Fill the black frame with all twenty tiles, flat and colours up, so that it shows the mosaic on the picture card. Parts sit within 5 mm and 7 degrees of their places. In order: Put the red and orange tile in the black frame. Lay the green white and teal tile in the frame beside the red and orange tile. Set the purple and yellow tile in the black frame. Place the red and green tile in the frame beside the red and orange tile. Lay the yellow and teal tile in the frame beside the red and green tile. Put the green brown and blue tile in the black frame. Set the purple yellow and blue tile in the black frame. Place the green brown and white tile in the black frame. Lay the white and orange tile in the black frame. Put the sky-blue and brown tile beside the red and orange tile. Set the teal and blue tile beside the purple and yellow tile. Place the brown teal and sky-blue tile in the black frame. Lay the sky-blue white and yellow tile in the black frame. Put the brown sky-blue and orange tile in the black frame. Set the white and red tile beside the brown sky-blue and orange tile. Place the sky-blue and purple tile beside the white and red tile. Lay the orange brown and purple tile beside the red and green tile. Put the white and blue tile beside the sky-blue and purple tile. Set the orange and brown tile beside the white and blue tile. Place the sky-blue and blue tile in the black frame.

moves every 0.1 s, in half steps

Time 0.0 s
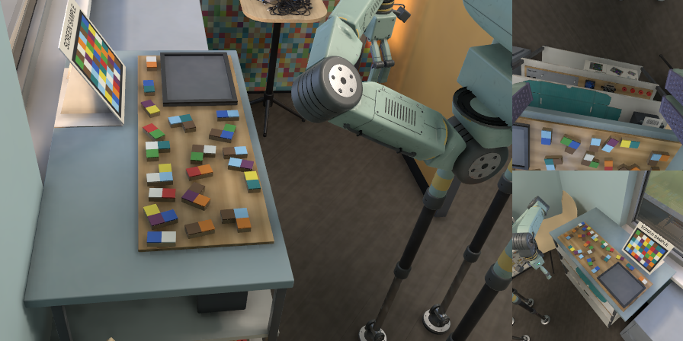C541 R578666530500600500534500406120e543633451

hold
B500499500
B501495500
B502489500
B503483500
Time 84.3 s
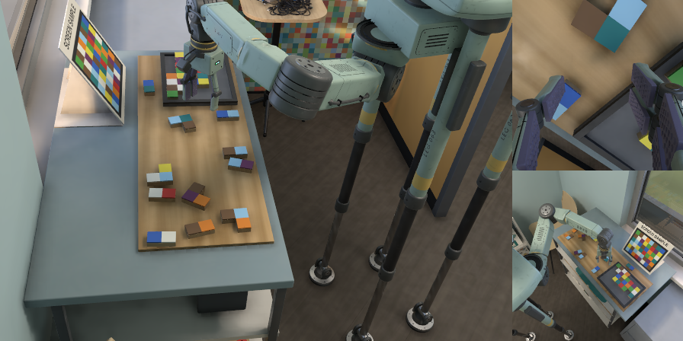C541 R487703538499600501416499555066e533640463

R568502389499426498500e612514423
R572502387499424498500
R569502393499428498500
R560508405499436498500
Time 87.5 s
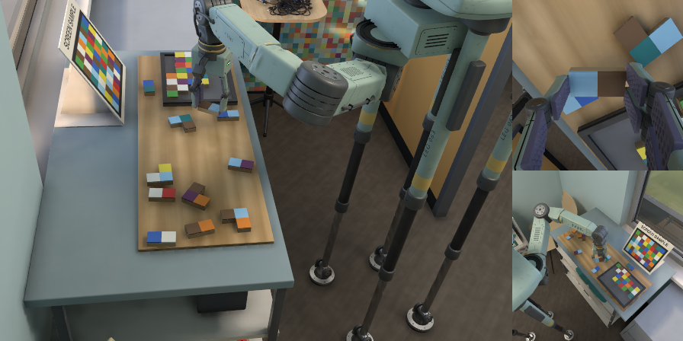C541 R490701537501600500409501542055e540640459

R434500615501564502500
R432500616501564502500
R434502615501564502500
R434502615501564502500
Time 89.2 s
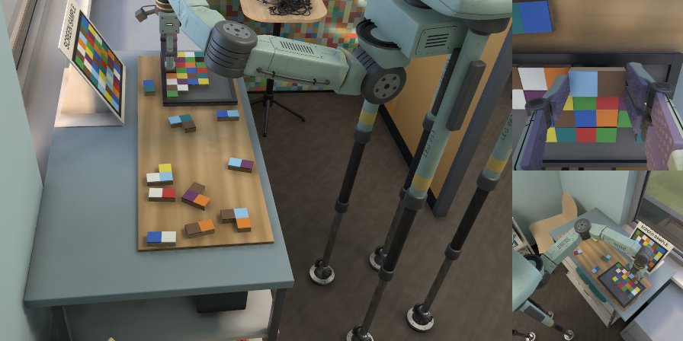C541 R460705589500600500485500599055e501649508

R497510499
R500510500
R503510498
R505510497
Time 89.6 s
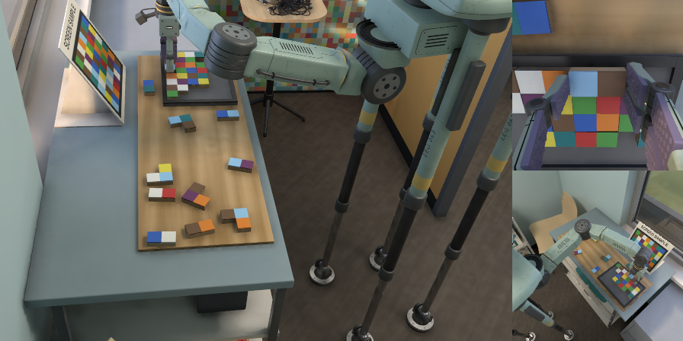C541 R460707589500600500485500599055e501650508

R503508498
R502506499
hold
hold
hold
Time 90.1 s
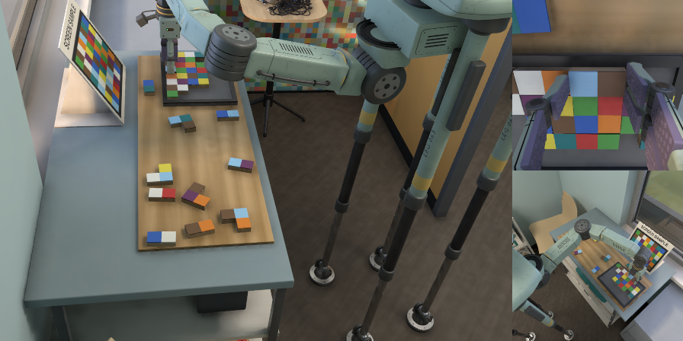C541 R461708588500600500485500599055e501650508

R500500500500500500510
R500500500500500500505
hold
hold
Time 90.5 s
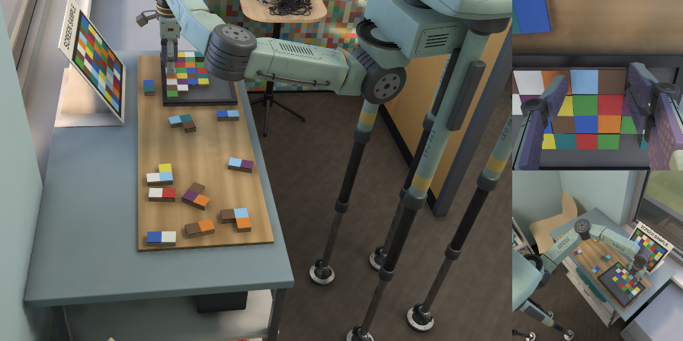C541 R461708588500600500485500599060e501651508

R500494500
R500482500
R493476488e503496493
R480480467500498500500
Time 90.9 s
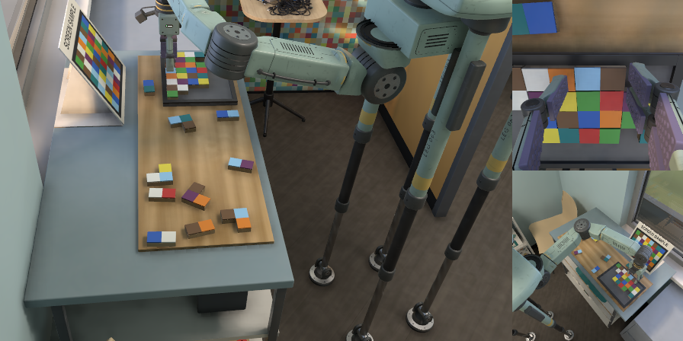C541 R460704587500600500485500599060e501650507

R463496438500494500506
R447508413500492500500
R446516411500492500500
R461516435
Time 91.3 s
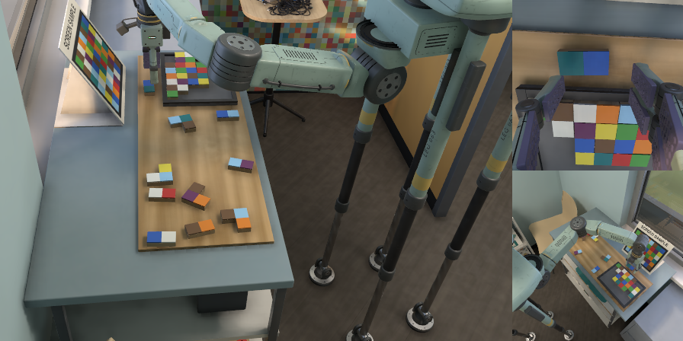C541 R450706571501600501480500598066e504651499

R479512466
R492506486
R498502497
hold
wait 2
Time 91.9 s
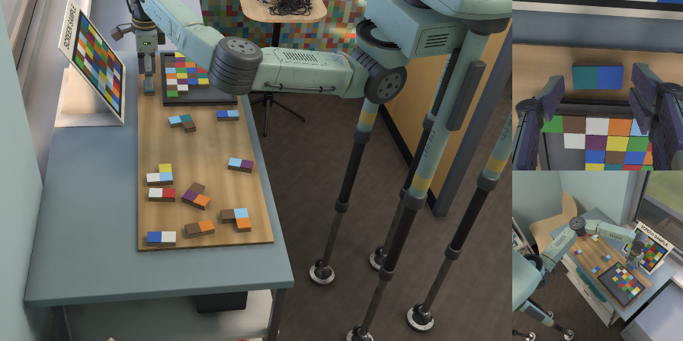C541 R448707568500600500480500598066e504652497

R501510502500498500500
R501520502
R502524499
R500518500
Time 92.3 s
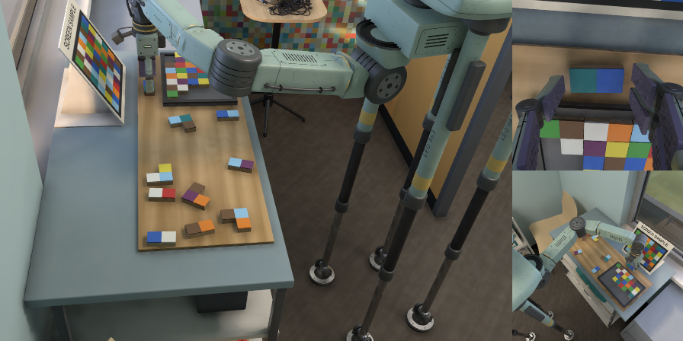C541 R448710568500600500479500598066e504653497

R500510500
hold
hold
R500500500500500500482
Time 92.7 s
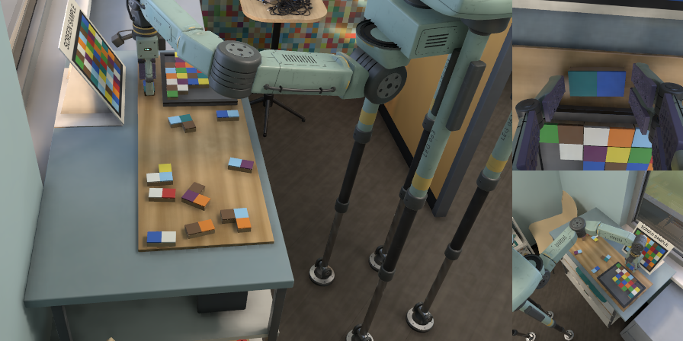C541 R448712568500600500479500598066e504654497

hold
hold
hold
hold
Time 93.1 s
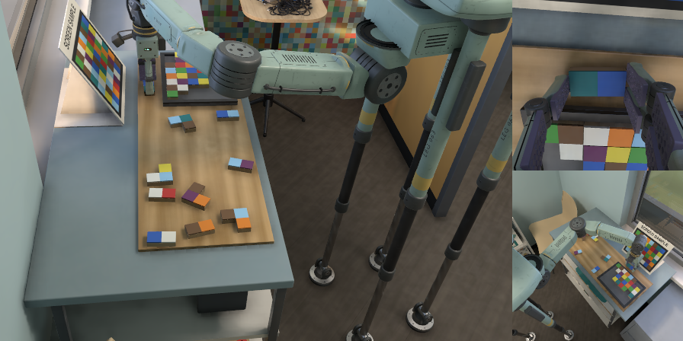C541 R448712568500600500479500598056e504654497

hold
R500496500
R500480500500500500490
R501460502
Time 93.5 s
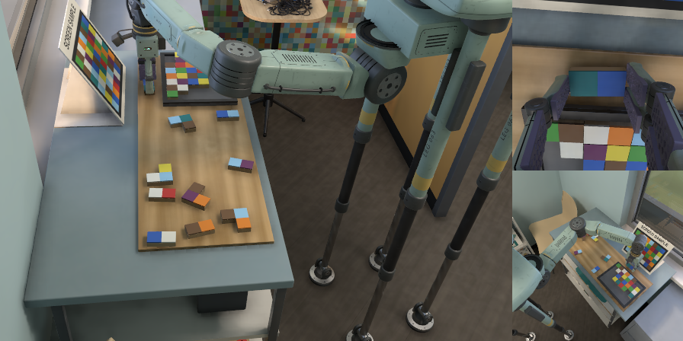C541 R448710568500600500479500598055e504653497

R506454513
R510458532500502500500
R516472561500504500500
R524484586500504500500
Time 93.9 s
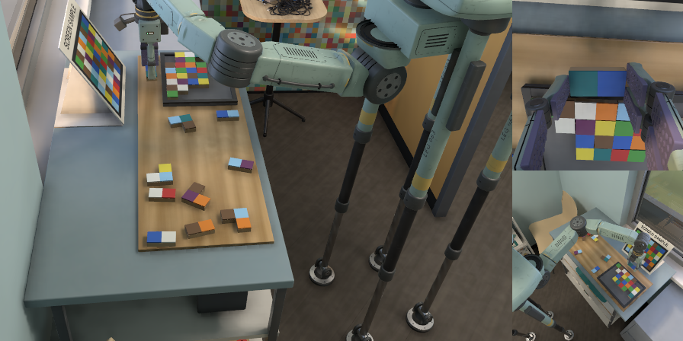C541 R450702572500600500480500598055e503649501

R530494603500504500500
R532500607500506500500
R526508594
R523512580500504500500
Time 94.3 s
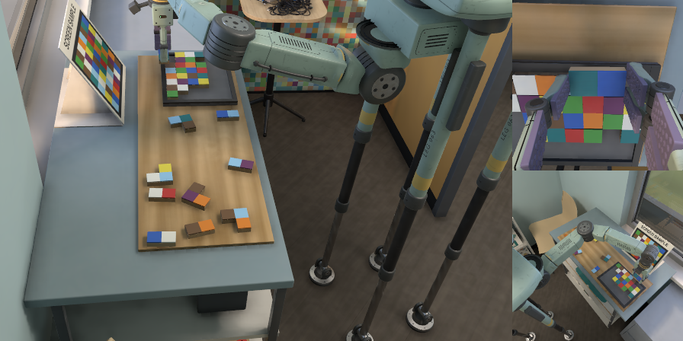C541 R456702595501600500484500599055e500648516

R516514553
R509514530
R504510514
hold
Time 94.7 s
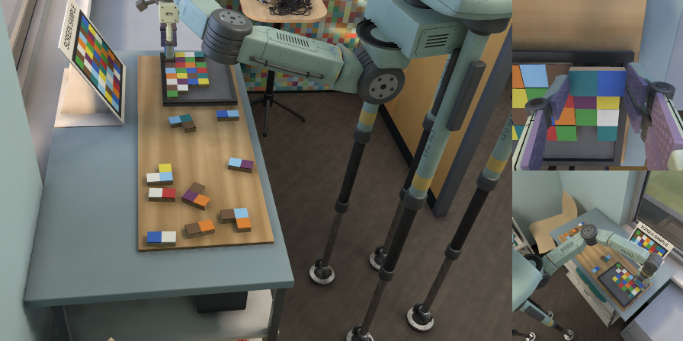C541 R459704603500600500485500599055e499650522

hold
hold
R502502499500502500500
R502506499
R500510500
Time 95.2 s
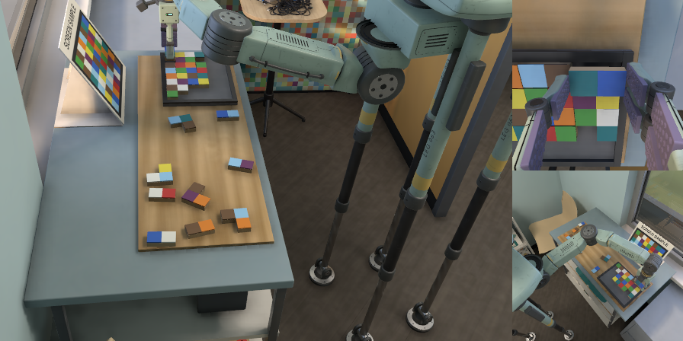C541 R459705603500600500486500599055e499650522

R500510500
R500510500
R501510497
R501508497
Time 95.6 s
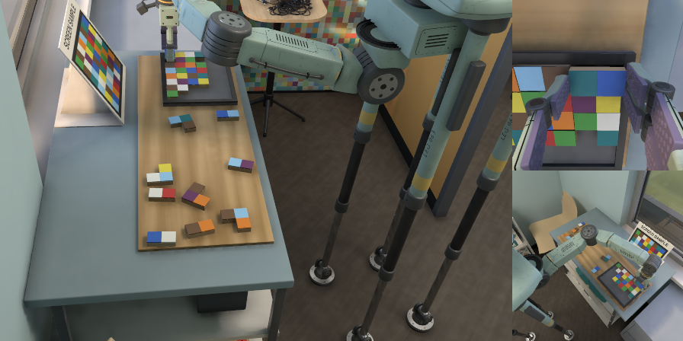C541 R459707603500600500486500599055e498651522

R502506499
R500504500
R500502500
hold
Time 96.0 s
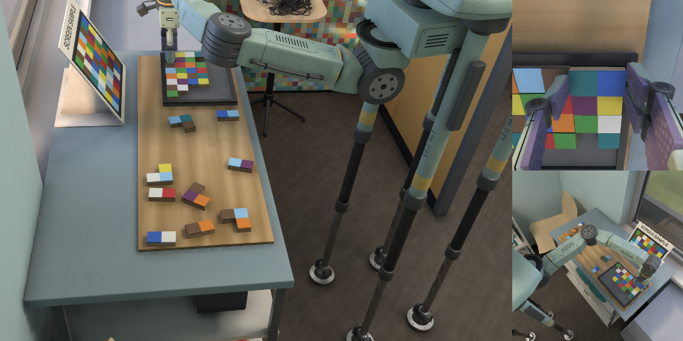C541 R459708602500600500486500599055e498651521

hold
R500500500500500500510
R500500500500500500505
hold
hold
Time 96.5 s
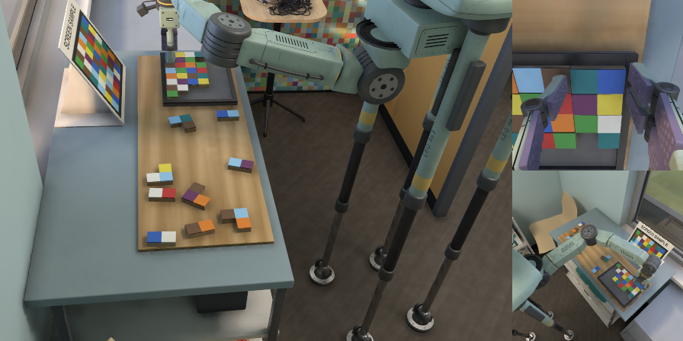C541 R459708602500600500486500599060e498651521

R500494500
R500482500
R500476493
R504480479500498500500
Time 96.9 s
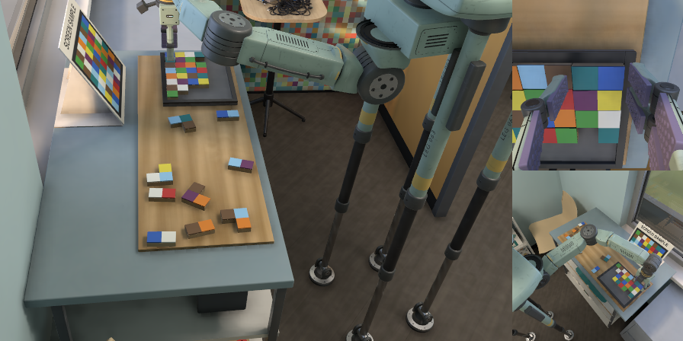C541 R459705602500600500486500599060e499650521

R506488452500496500477e508498451
R513494424500492500500
R514498403500490500500
R515498390500490500500
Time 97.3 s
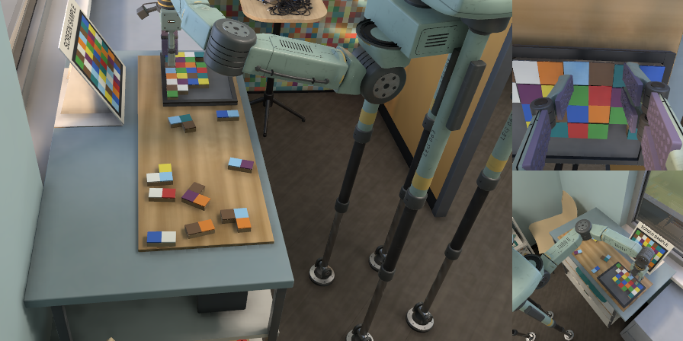C541 R461703591500600500482500598049e501649507

R516500387500490500500
R518500386499490498500
R519500388499490498500
R517500385499490498500
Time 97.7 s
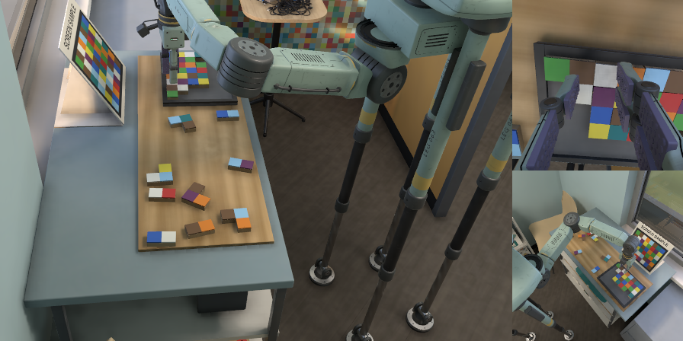C541 R464703568500600500475500597037e510648487

R515502386500488500500e556506415
R517502389499490498500e559510420
R516506395499490498500
R513510410499492498500
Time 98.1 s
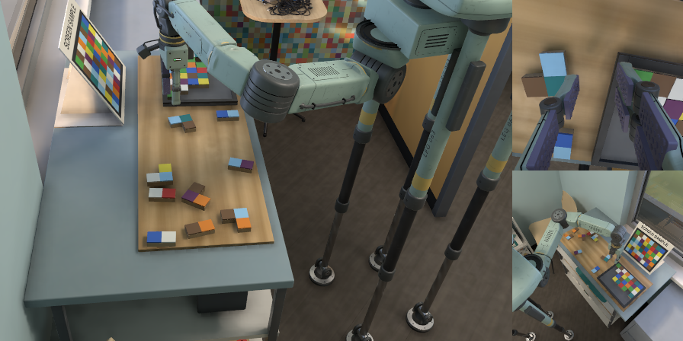C541 R468704543500600500467499594037e522649470

R510516431500494500500
R507516458500496500500
R503514477
R502506492
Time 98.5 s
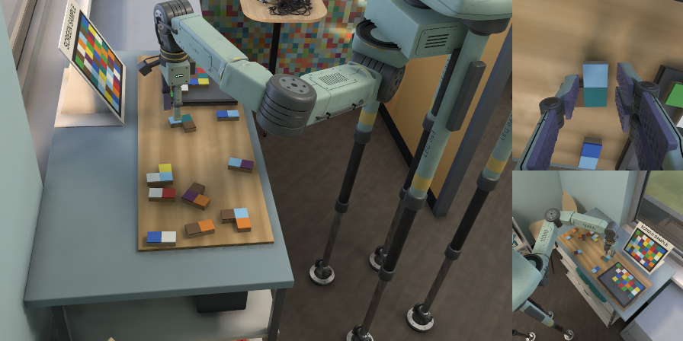C541 R469707532500600501464499593037e528651464

hold
hold
hold
R500510500
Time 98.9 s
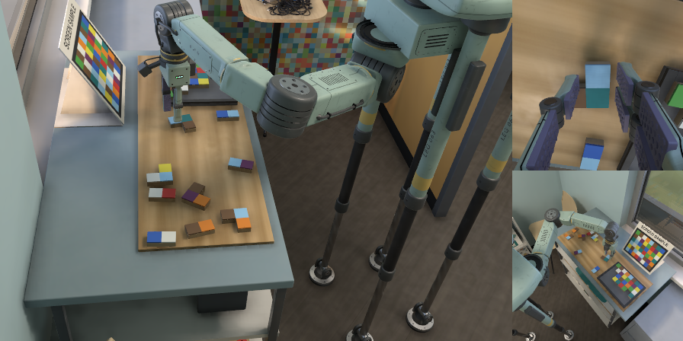C541 R469707532500600500464499593037e529651463

R500520500
R500522500
R500516500
R500510500
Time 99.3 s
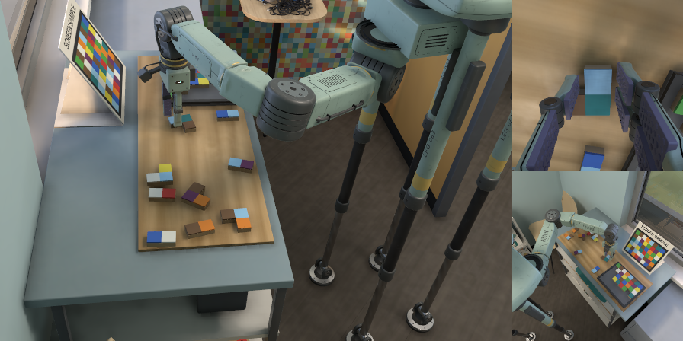C541 R469711532500600500464500593037e528653463

R500506500500498500482
hold
hold
hold
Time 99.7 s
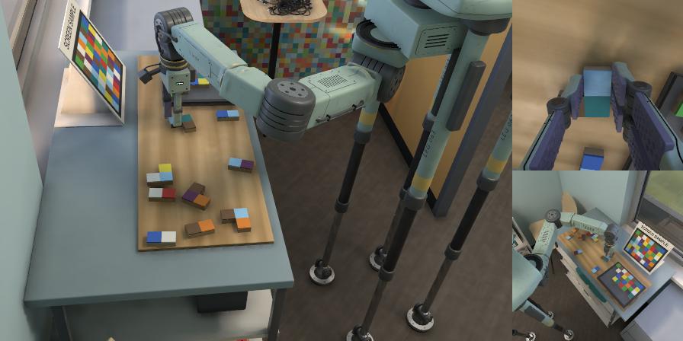C541 R469711532500600500463500593027e528653463

hold
hold
R500496500
R500478500500500500490
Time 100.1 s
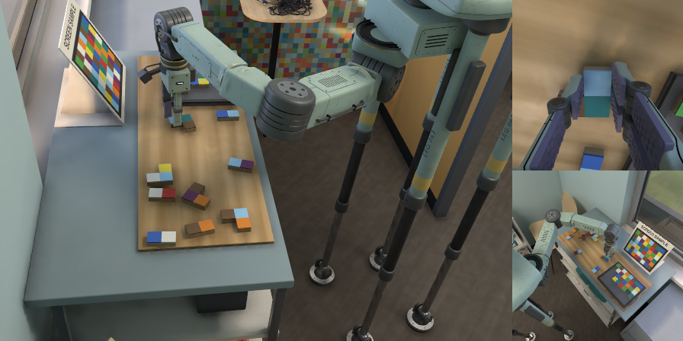C541 R469711532500600500463500593027e528653463

R501460502500502500500
R501454506500512500500
R505458516499524498500
R507472531499544498500
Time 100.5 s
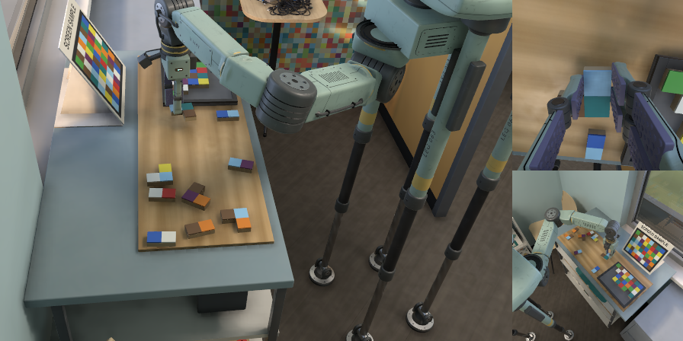C541 R470702534500600500474500597027e528649464

R511484542500564500500
R514494550500576500500
R515498552500580500500
R514500554500582500500e469518526
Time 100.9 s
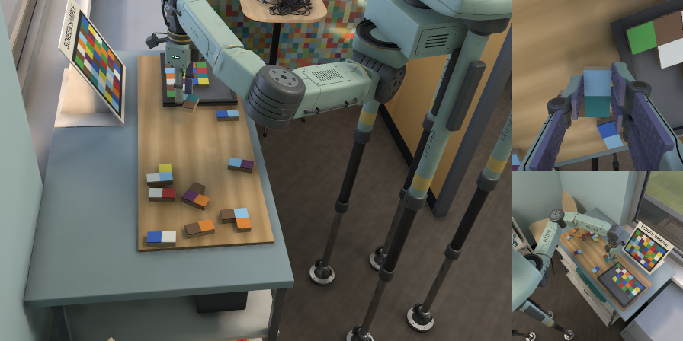C541 R473701544500600500527500596027e523650469

R514500554500582500500e469522526
R514500554500584500500
R516500553500582500500
R516502553502584499500
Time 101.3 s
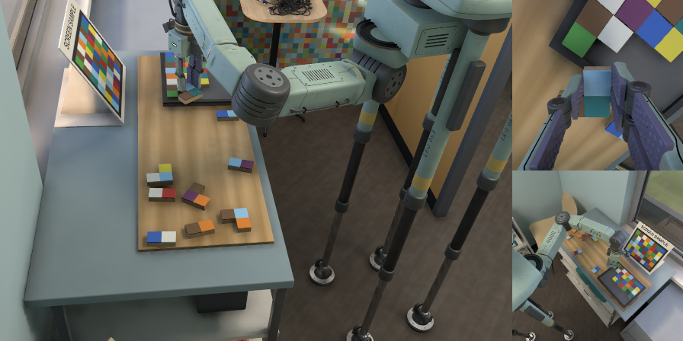C541 R476701555500600500576500564027e517654475

R516504553500582500500
R512508547500572500500
R510512540500560500500
R507514526500542500500
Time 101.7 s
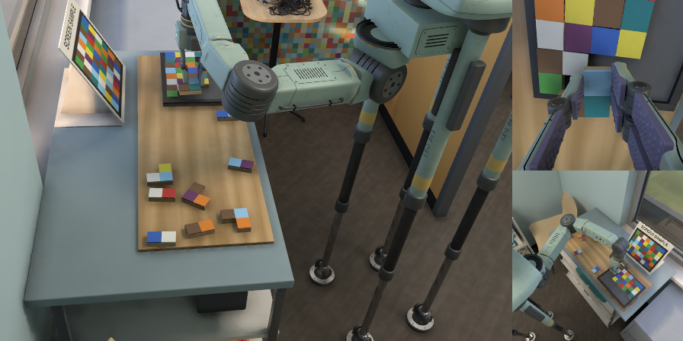C541 R478703565500600500598500522027e512656481

R504512514500524500500
R501508506500510500500
hold
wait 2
R502504499
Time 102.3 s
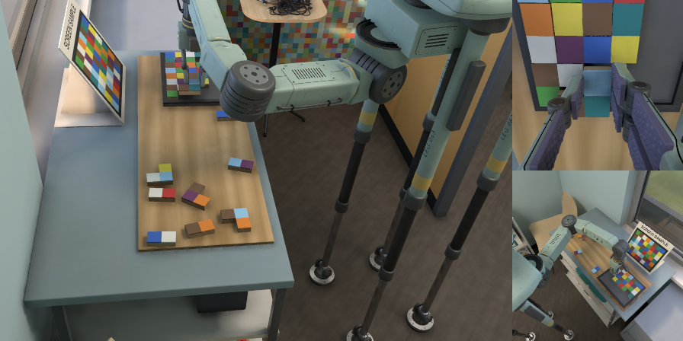C541 R479704566500600500599500515027e511657483

R502508499
R499514498
R499514498
R498514501
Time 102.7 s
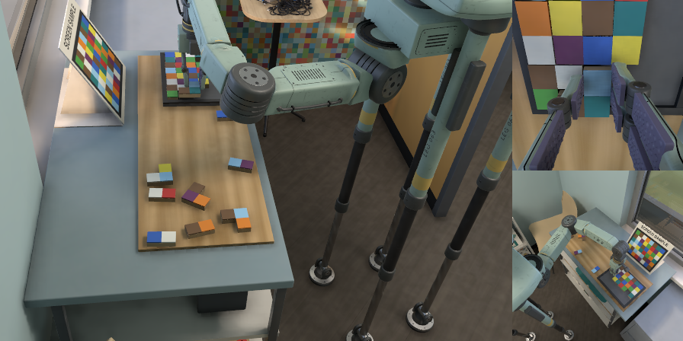C541 R479706565500600499599500515027e511658482

R497510502500502500500
R497506502
hold
hold
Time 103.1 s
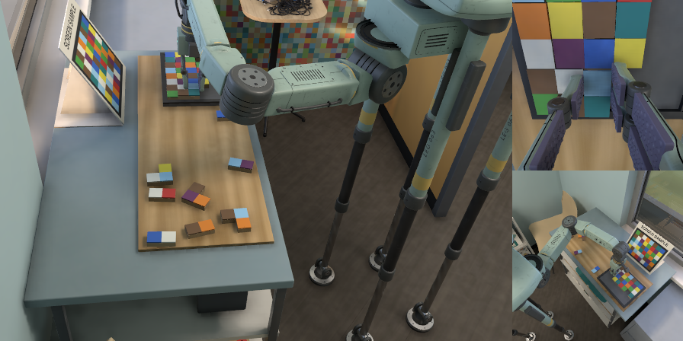C541 R478708566500600499599500514027e510659483

R500500500500500500510
R500500500500500500505
hold
hold
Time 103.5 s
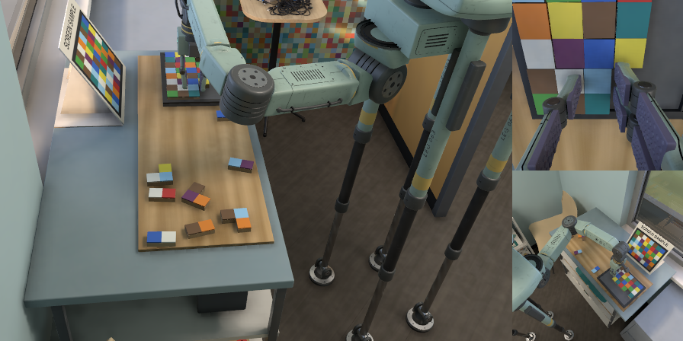C541 R478708566500600500599500514032e510659482

R500498500
R500488500
R499476498
R497476483
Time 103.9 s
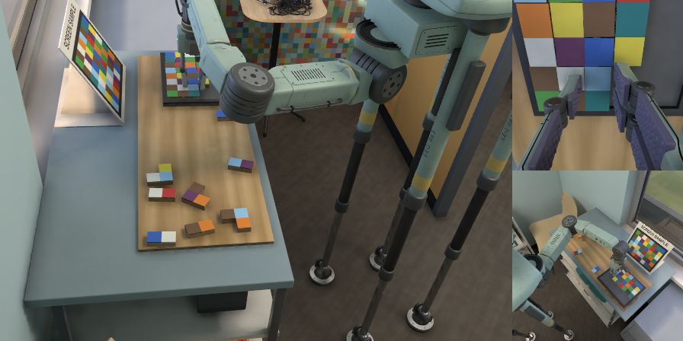C541 R478706566500600499599500514032e510658483

R496486463500498500506e519488474
R492494428e537492449
R488496402
R484498381500498500500
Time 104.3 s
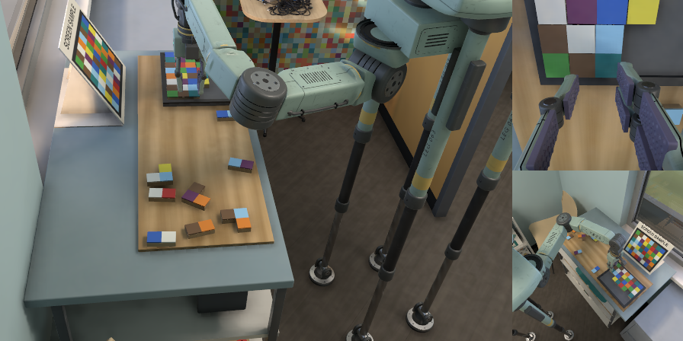C541 R477703553500600500599500515038e517656473

R486500376e575482427
R487500375e577476435
R487498375500498500500
R484500369
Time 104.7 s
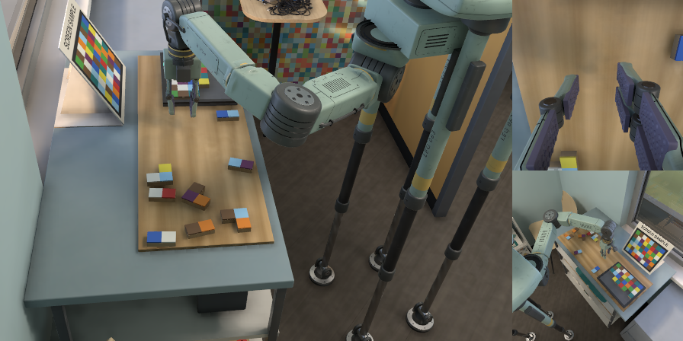C541 R474703527500600500599500516038e533655459

R483500372499498498500
R484502374499498498500
R484504377
R487508389498498501500
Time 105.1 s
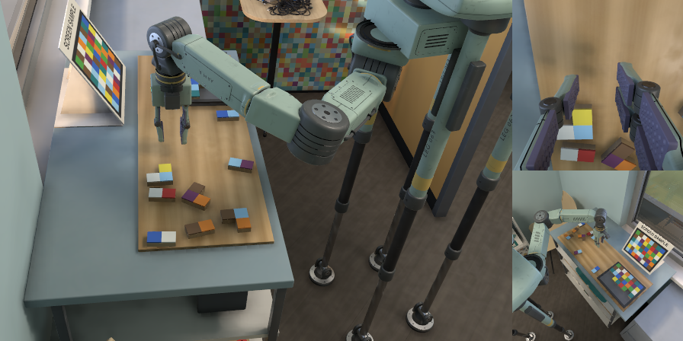C541 R470704501501600501598499517038e544657451

R488512411498498501500
R492516437
R496516463
R497510483
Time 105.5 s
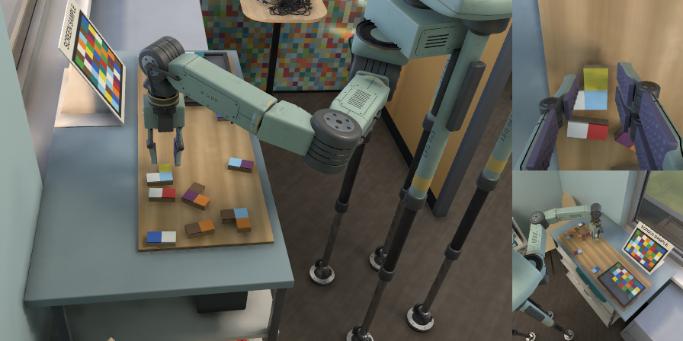C541 R469706487500600500598499518038e549659449

hold
hold
R501500502
R501502502
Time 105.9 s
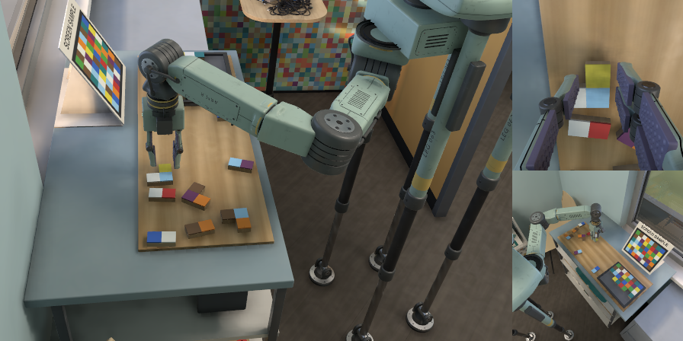C541 R468707486500600500598500518038e549659449

R500510500
R501520502
R501524502
R500522500
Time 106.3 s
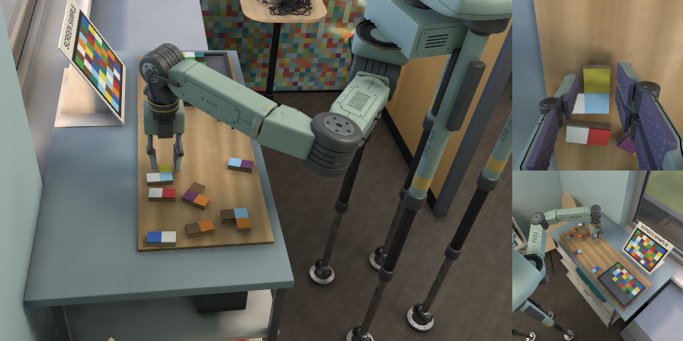C541 R468710487500600500598500518038e549661448

R500514500
R500506500500498500482
hold
R500500500500500500500
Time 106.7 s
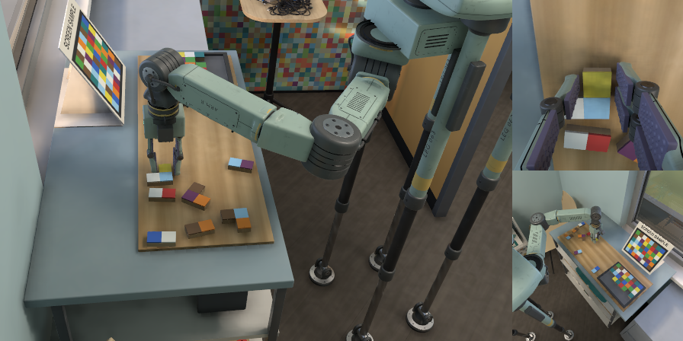C541 R468712487500600500598500519034e549662448

hold
hold
hold
hold
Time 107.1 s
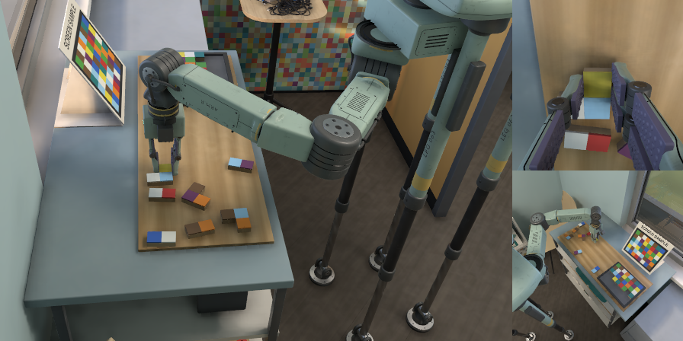C541 R468712487500600500598500519027e549662448

R500500500500500500490
R500496500
R500478500
R499460503500502500500
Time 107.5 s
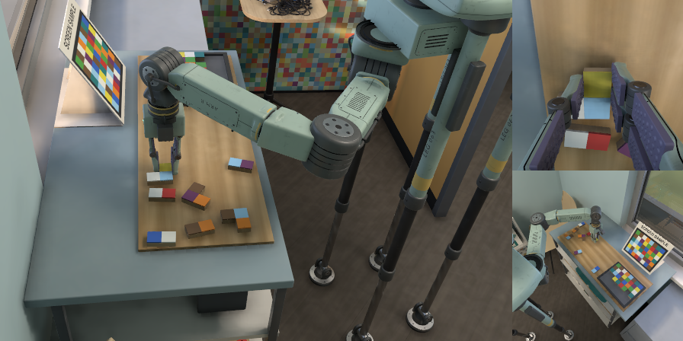C541 R468710487500600500598500519027e549661448

R505454516500510500500
R512460535500522500500
R522472564500540500500e489474509
R532484591500556500500e487464513
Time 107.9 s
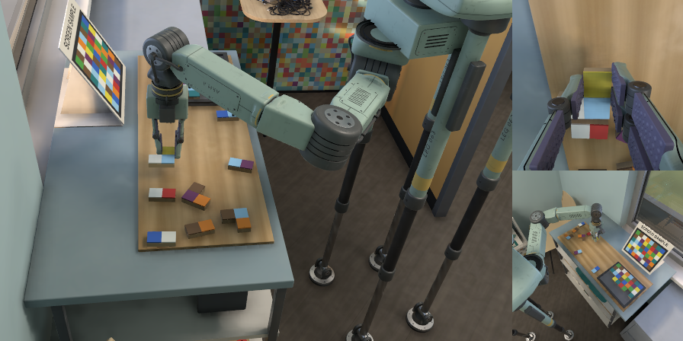C541 R470703491500600500600500508027e548656449

R537492611500568500500
R540498616500572500500
R539500619502574499500
R541500622501576497500
